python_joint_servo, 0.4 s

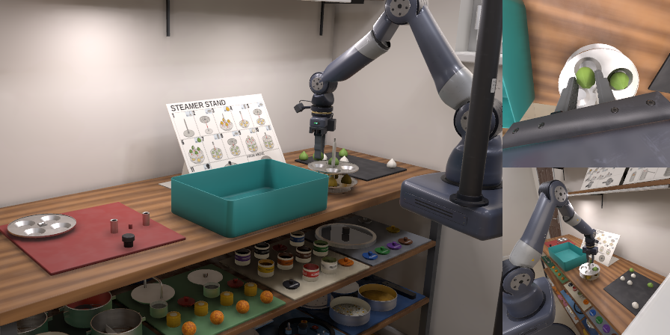R joints -24 44 84 0 52 -17, 498 195 116, 0 0 -100, 65 -76 0, 30. Torso joints 533. Base. Camera -970 1285 543, 84 -48 -26, -49 -87 3
arm.servo_j([-0.418, 0.771, 1.465, -0.001, 0.903, -0.291])
arm.gripper.move(0.030)
torso.move(0.533)
base.move(0.000, 0.000, 0.000)

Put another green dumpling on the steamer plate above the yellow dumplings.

arm.servo_j([-0.414, 0.772, 1.463, 0.000, 0.905, -0.295])
arm.gripper.move(0.029)
